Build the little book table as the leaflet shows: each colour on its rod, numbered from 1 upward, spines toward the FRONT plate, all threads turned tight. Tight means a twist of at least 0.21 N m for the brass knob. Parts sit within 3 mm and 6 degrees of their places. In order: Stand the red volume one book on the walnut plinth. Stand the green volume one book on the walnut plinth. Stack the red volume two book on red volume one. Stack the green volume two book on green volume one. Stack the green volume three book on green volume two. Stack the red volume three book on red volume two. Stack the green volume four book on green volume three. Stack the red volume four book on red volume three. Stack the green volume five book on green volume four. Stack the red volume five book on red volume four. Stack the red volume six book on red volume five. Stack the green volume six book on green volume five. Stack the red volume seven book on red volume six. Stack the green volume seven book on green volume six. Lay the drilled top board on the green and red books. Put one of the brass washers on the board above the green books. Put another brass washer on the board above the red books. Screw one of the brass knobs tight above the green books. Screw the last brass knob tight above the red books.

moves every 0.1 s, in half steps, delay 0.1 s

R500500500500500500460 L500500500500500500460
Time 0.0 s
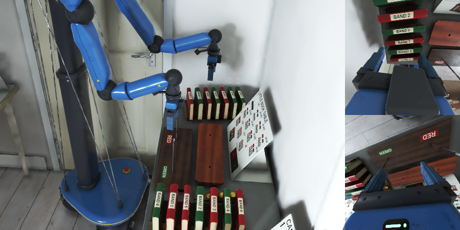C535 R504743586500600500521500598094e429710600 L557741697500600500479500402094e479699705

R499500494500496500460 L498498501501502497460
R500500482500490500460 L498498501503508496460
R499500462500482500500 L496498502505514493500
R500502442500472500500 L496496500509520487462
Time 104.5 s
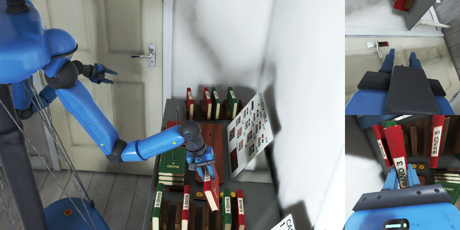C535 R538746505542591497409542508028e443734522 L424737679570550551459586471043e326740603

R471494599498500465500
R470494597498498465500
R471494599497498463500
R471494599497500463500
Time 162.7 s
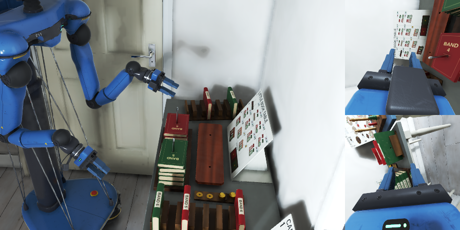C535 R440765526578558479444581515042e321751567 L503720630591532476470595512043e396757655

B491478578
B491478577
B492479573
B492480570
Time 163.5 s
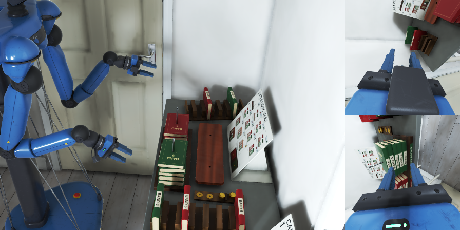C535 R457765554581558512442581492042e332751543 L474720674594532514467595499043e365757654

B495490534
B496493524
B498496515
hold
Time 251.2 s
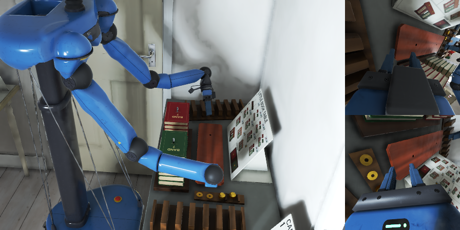C535 R546784542505571571505429571038e468732523 L554783660511577437495437422043e474732667

R501522502499502498500 L505520488499502498500
R504530503 L508528485
R503534505 L509532482
R504530507500502500500 L508530480500502500500
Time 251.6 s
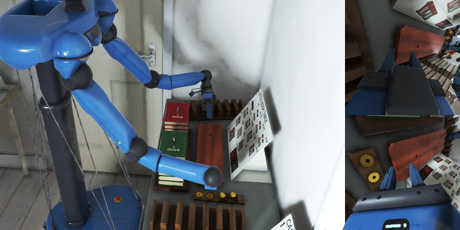C535 R547789542506571570505429571038e469731523 L555788657511577437494437423043e475731666

R502526508 L505526484
R501520511 L504522485
R500516513 L502520486
R499514512 L503516487
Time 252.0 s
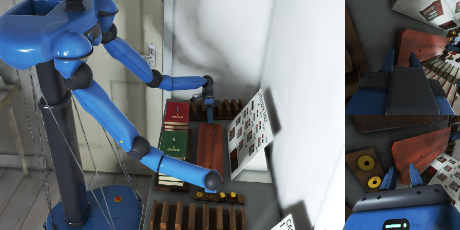C535 R547795544506571570506429570038e470730524 L557794653510577436493437423043e477730665

R502510508 L503512492
R501506506 L500508496
hold
L500500500
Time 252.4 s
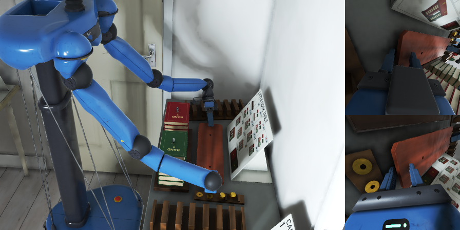C535 R548797546506571570506429571038e471730525 L557797652510577436493437423043e478730665

R500498500500500500495 L500498500500500500495
hold
R500500500
hold
R500500500500500500495 L500500500500500500495
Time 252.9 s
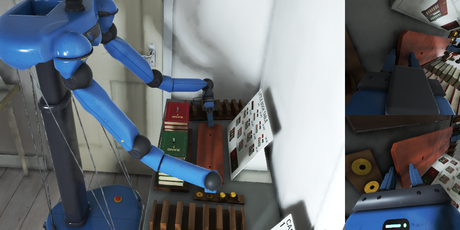C535 R548797546506571570506429571033e471730525 L557797652510577436493437423038e478730665

hold
R499500498500500500495 L500500500500500500495
hold
R500500500497500499495 L500500500502500499495
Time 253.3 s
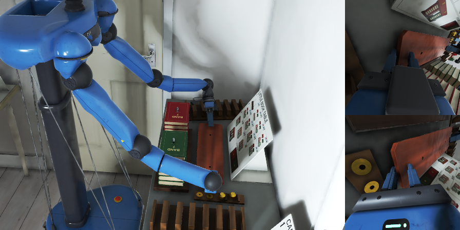C535 R548797546506570571506429570030e471730524 L557797652510576436493436423034e478729665

hold
R499500503498500501505 L500500500502500499505
R499496503 L500494500
R499488503 L500488500
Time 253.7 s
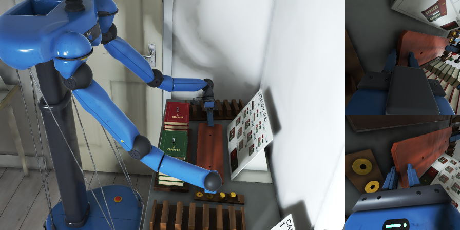C535 R547797546506570571506429570029e470730524 L557796652510576435494436424033e478729665

R500478500 L499480498
R500474500 L499474498
R498478501 L500476500
R499484503 L500484500
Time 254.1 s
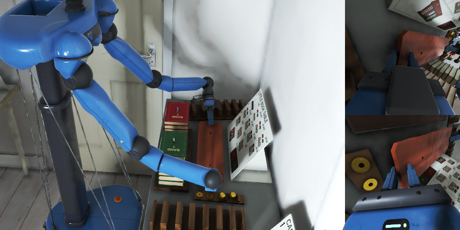C535 R548793546506570571506429570029e469731525 L557792652510576436494436424033e477731665

R499490503 L500492500
L499496498502500499505
hold
hold
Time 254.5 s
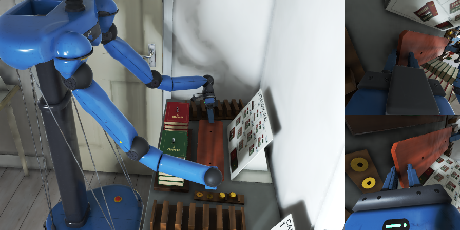C535 R547791546506570571506429570029e468732525 L557791652510576436494436424033e477731665

L499500498
hold
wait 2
R501492502e501494502 L499492498e496496497
R500482500e501482502 L499482498e496486497
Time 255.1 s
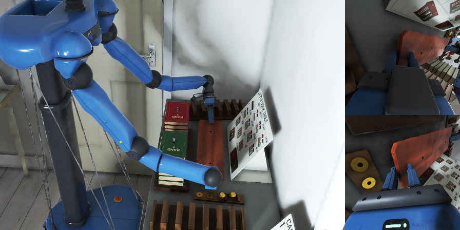C535 R548790546506570571506429570029e468731525 L557790652510576436494436424033e477730665

R500470500e501470502 L499470498e498474496
R498460501e499464503 L499460498e498466496
R499450503e497462504 L498452501e496464497
R499448503e497462504 L498450501e496464497
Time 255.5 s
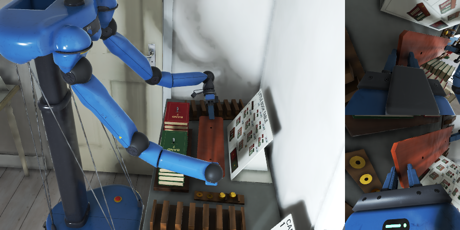C535 R547782546506570571506429570029e468724525 L557782652510576435493436424033e476723665

R501454502e499462503 L499456498e496464497
R500460500e501462502 L499460498e498464496
R500462500e501462502 L499464498e498464496
R501460502e499462503 L500462500e498462496
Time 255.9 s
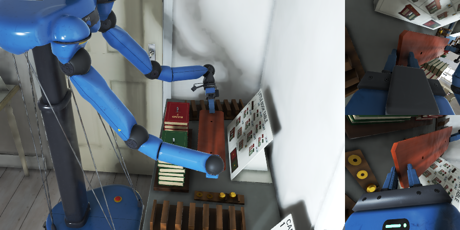C535 R547773546506570571506429570029e468716525 L557773652510576435494436424033e476715665

R499460503e501462502 L500460500e499462498
R499460503e499462503 L500460500e498462496
R498462501e501460502 L499462498e498462496
R500460500e501458502 L499462498e498462496
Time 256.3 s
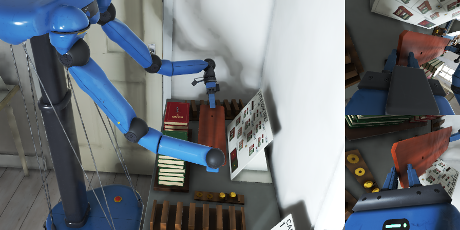C535 R547763546506570571506429570029e468707525 L557763652510576435494436424033e476706665

R501456502e501460502 L499458498e498462496
R501458502e501460502 L500458500e498462496
R499460503e501460502 L500458500e498462496
R499460503e501460502 L499460498e498462496
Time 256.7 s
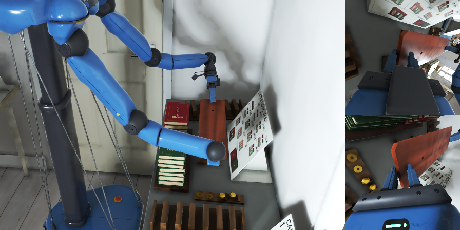C535 R547755546506570571506429570029e468698525 L557755652510576435494436424033e476697665

R500458500e501460502 L499460498e498462496
R500460500e501460502 L499462498e498462496
R501468502e503460501 L500468500e499460498
R499478503e503464501 L500478500e501466497
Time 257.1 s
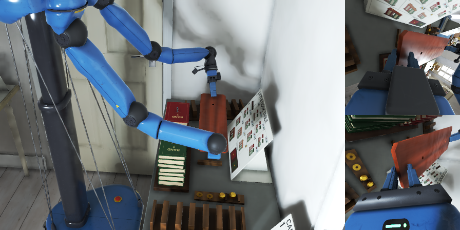C535 R547747546506570571506429570029e468689525 L557747652510576435494436424033e476688665

hold
hold
R501498502
hold
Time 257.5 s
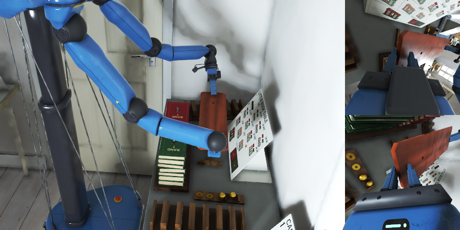C535 R547746546506570571506429570029e468687525 L557746652510576435494436424033e477686665

hold
R495492494 L495492489
R487488484 L487488482
R470486479497498499500 L464486478504498498500
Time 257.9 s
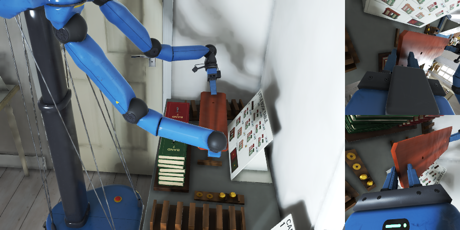C535 R546745544506570571506429570029e467687524 L556745650510576435494436424033e475687664

R452486479 L442486478
R437488485500496500500 L425488484502498499500
R427490492 L414490489500498500500
R424492495498496501500 L411494493500498500500
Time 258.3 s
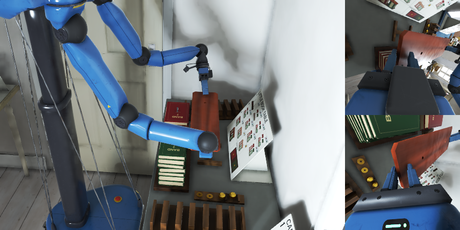C535 R534743541505570571504429570029e455695525 L541742647512576436495436423033e458698659

R431492496498496501500 L419496494503498501500
R447496497 L437496495503498501500
R466498499 L460498496
R485498501 L480500496
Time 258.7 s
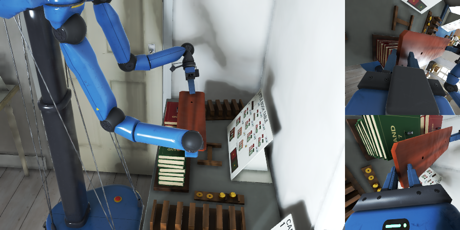C535 R522742540504570571502429570029e445699528 L527741646513576437497437423033e445702655

hold
hold
R501498502500500500500
R499498503 L499498498
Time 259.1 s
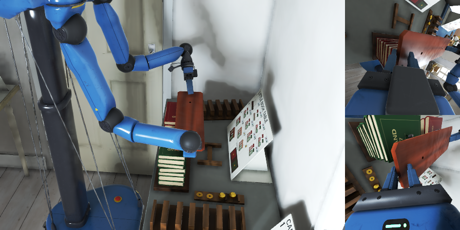C535 R522742540503570571502429570028e445699528 L527742646513576437497437423033e444703655

R496498502500500500505 L496498497
R487500500 L489498496
R473500500 L478500496
R453502501497502499500 L464502496501504497505
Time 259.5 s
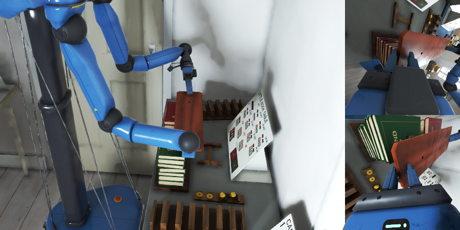C535 R518742539504570571503429570028e443700528 L523742646513576437496437423033e442703654

R439502499497504499500 L453504495
R437504500 L450506494
R446506500500502500500 L455506495500502500500
R465508502 L471508496
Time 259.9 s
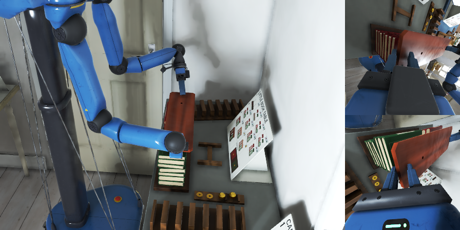C535 R506743539506570571504429570028e431704532 L514743645512576436494436423033e434705651

R485508501 L486508498
R496508502 L496508497
R499508503 L499510498
R499510503 L499510498502500499505
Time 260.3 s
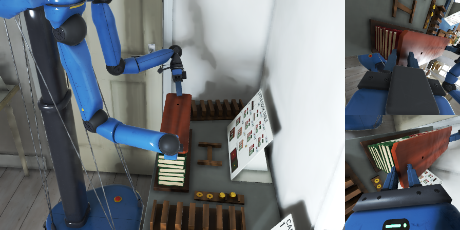C535 R504745539506570571504429570028e429704533 L512745645512576436494436423033e432705651

R497510504 L497510499
R496510502 L497512499
R499512503 L499514498
L502510499
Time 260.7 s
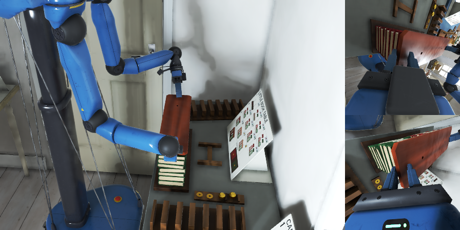C535 R504747539506570571504429570028e429704533 L512747645512576436494436423032e432705651

hold
hold
R499500503 L501500497
hold
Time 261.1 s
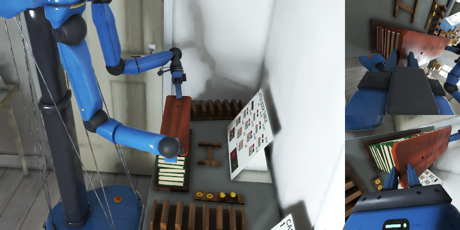C535 R504748539506570571504429570028e429704533 L512748645512576436494436423032e432705651

hold
hold
R501508502 L501508497
R501516502 L501516497
R499518503 L501520497
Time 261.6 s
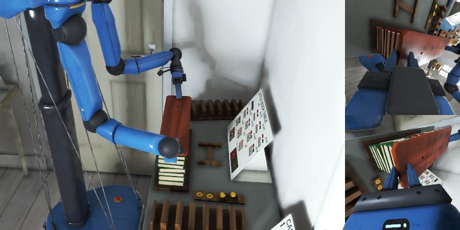C535 R504749539506570571504429570028e429704532 L512749645512576436494436423032e432705651

R499516503 L502518499
R501512502 L502514499
R501508502498500501510 L502508499502500499511
hold
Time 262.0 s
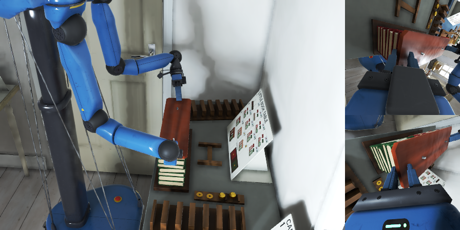C535 R504752539506570571504429570028e429704532 L512752645512576436494436423032e432705651

hold
hold
hold
hold
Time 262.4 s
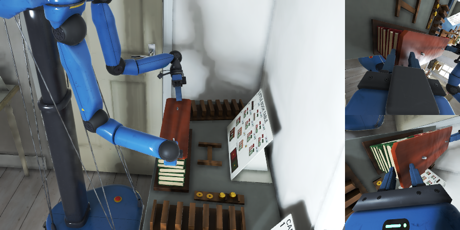C535 R504752539506570571504429570038e429704532 L512752645512576436494436423043e432705651

R499500498
R499500489 L499500512
R498500479 L500500522
R498498474 L502498526
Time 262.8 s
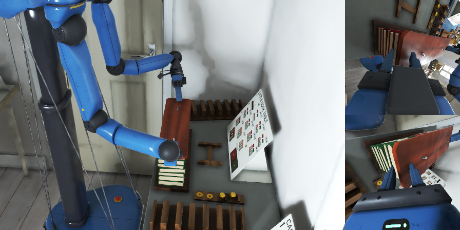C535 R504753537506571571504429570038e430704532 L512752647512576436494437423043e433705651

R499498476499498498500 L504498525502502499500
R496500473497494495500 L503498528504504496500
R493500468496490491500 L501496529509508491500
R489498474491484487500 L500492518516512487500
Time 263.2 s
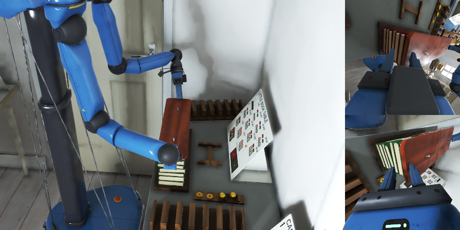C535 R503752530506572570498430572038e431703530 L513752654513578439489440421043e434704653

R487498484488478481500 L500490509521516483500
R486500489487476479500 L499488503523520479500
R487500491487474479500 L500486500523520479500
R487498491487474479500 L500488500523520479500
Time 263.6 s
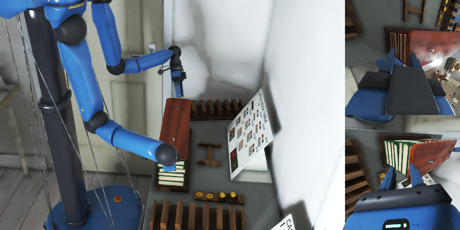C535 R501752528505576564478438575038e429704531 L513750655516584449472454416043e431705650

R488498490487472479500 L503488501522520478500
R488500490486472480500 L503484501522520478500
R487502491486472480500 L500482500523520479500
R487502491487472482500 L499478498523520479500
